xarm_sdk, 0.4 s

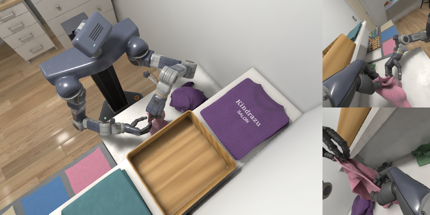R 408 40 213, -9 98 -15, 100 9 0, 22, tips 15 29 124, 21 66 125, 4 67 125, -12 68 121, -28 70 109. L 431 72 351, 0 0 -100, -36 93 0, 0, tips 15 -36 125, 21 -50 126, 5 -52 125, -13 -47 122, -28 -49 109. Base. Camera 738 -99 1286, -30 22 -93, 59 81 0
right.set_servo_cartesian([408.0, 39.6, 212.6, 179.3, -81.5, 96.0])
right.set_gripper_position(196)
right.move_thumb(14.9, 29.5, 123.8)
right.move_index(21.0, 65.7, 124.9)
right.move_middle(4.1, 67.3, 125.2)
right.move_ring(-12.2, 68.3, 121.4)
right.move_little(-27.7, 70.3, 109.2)
left.set_servo_cartesian([431.1, 72.0, 351.3, 179.9, 0.1, -158.6])
left.set_gripper_position(3)
left.move_thumb(15.1, -35.6, 124.8)
left.move_index(21.3, -50.1, 125.6)
left.move_middle(4.8, -51.8, 125.4)
left.move_ring(-12.7, -47.3, 122.0)
left.move_little(-27.8, -48.9, 109.3)
base.move(0.0, 0.0, 0.0)

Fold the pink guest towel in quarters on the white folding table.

right.set_servo_cartesian([406.5, 54.8, 209.8, 179.1, -81.5, 96.2])
right.set_gripper_position(230)
right.move_thumb(14.8, 25.9, 124.5)
right.move_index(20.9, 67.0, 125.1)
right.move_middle(4.1, 67.4, 125.4)
right.move_ring(-12.3, 68.2, 121.5)
right.move_little(-27.7, 70.1, 109.2)
left.set_servo_cartesian([431.0, 72.2, 351.4, 179.9, 0.2, -158.6])
left.set_gripper_position(0)
left.move_thumb(21.7, -82.4, 96.5)
left.move_index(18.0, -23.8, 111.5)
left.move_middle(5.0, -38.8, 117.8)
left.move_ring(-12.6, -47.6, 121.9)
left.move_little(-27.7, -49.7, 109.3)
